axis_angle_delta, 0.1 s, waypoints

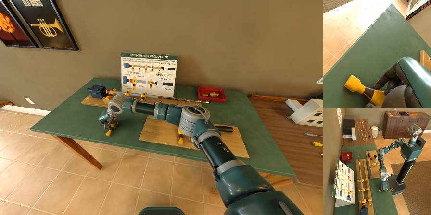R 508 288 17, 9 -1 -100, 14 99 0, 14, tips 15 25 124, 15 64 126, 7 43 74, -10 40 66, -21 40 59. Base. Head 0 44. Camera 136 0 530, 72 0 -70, 0 -100 0

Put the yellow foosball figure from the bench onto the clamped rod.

position: 0.1 0.0 0.0; gripper: 0.0; thumb: 0.0 0.7 -0.2; index: 0.1 -0.8 -0.3; middle: 0.0 0.0 -0.1; ring: 0.0 0.0 0.0; little: 0.0 0.0 0.0
base: 0.0 0.0 0.0
head: -0.2 0.0
